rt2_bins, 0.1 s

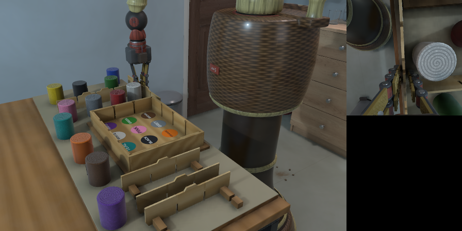R 417 -218 799, 0 0 -100, 99 11 0, 16. Base. Camera 757 877 1257, -36 -81 -45, -91 41 0

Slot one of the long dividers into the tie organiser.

0 128 128 128 128 128 128 255 128 128 128
